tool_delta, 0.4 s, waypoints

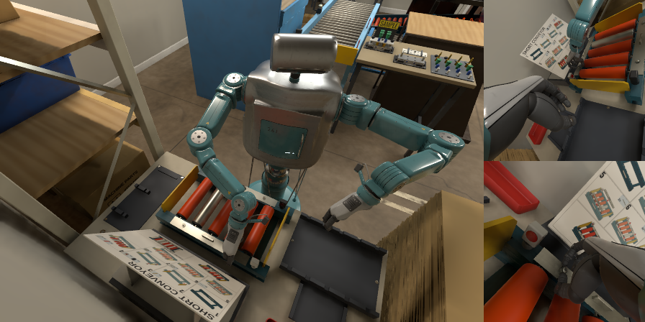R -22 870 296, -1 100 -1, -47 -2 -88, 7, tips 15 32 106, 22 62 107, 7 45 71. L 304 694 340, -1 100 0, 89 1 45, 20, tips 15 -29 125, 21 -64 125, 4 -64 125. Base. Camera 941, 1 76 65, 100 -1 0

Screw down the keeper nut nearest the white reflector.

R500500500500500500493t495507499i505492499m500500500 L500500500t500500500i500500500m500500500 B500500500
